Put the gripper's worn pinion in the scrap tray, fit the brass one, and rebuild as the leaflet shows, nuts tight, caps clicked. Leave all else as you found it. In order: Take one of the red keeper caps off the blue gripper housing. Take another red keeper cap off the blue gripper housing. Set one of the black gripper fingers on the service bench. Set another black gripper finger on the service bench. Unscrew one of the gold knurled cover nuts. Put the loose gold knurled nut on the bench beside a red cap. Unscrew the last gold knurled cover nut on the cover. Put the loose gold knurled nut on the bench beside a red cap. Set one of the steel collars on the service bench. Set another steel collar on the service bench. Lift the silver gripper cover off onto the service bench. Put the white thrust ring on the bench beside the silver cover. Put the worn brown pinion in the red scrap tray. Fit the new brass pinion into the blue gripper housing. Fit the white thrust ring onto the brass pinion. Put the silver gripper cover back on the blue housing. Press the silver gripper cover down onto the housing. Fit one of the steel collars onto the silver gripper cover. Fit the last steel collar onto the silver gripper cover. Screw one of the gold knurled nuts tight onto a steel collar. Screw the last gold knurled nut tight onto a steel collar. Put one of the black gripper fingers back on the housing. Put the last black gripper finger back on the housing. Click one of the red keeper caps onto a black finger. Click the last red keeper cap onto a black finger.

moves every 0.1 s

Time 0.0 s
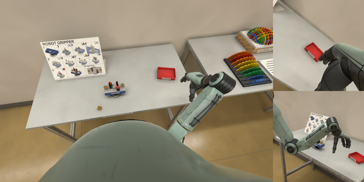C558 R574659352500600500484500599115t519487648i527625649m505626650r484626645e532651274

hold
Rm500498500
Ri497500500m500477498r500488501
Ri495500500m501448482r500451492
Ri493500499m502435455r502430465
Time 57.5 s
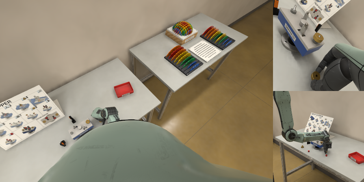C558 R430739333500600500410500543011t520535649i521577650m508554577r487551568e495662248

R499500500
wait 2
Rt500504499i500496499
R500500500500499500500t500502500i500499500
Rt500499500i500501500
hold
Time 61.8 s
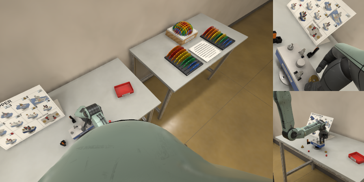C558 R412719328500600500410500544024t526523650i520579650m508553589r487549579e492662250

R531498499t490512498i500501500
R514501472t496506499
R491500462t499501500
R474501477
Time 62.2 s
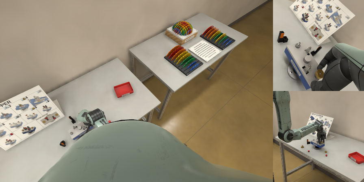C558 R414719317500600500410500544017t519533649i520585651m508553589r487549579e498662242

R470501503i501488498
R486499529i500497500
R510500538
R527499522
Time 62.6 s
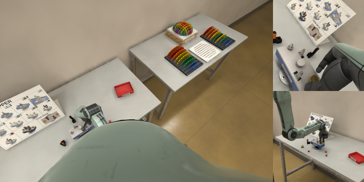C558 R412719328500600500410500544023t526523650i520579650m508553589r487549579e493662250

R531498499t489512498
R514501472t496506499
R491500463t499501500
R474501477
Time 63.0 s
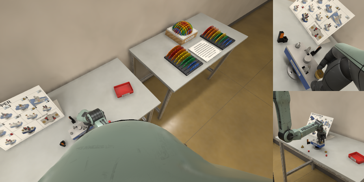C558 R414719317500600500410500544017t519533649i520585651m508553589r487549579e498662242

R470502503t501499500i502488498
R486500529i501497499
R510500538i500500499
R527499522t493504499i499501500
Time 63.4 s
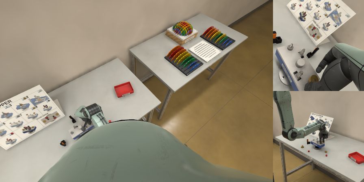C558 R412719328500600500410500544023t526523650i521579649m508553589r487549579e492662250

R531498499t489512498
R514501472t496506499
R491500462t499501500
R474501476
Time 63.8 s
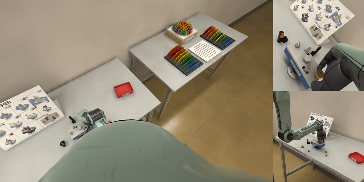C558 R414719317500600500410500544017t519533648i519585651m508553589r487549579e498662242

R470501503t501499500i502488498
R486500529i501497500
R509500538
R527499522i500501500
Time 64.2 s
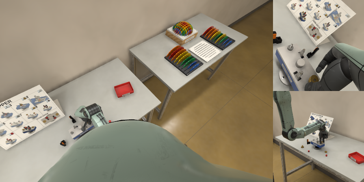C558 R412719328500600500410500544023t525523650i521579650m508553589r487549579e492662250

R531498499t489512499
R514501472t496506499
R491500462t499502500
R474501477
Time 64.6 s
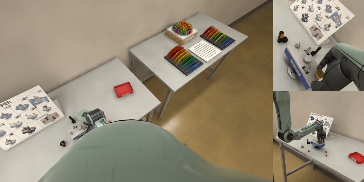C558 R414719317500600500410500544016t519533649i520585650m508553589r487549579e498662242

R470501503t501499500i501488499
R486500529i500497500
R507501540
R511499530i500501500
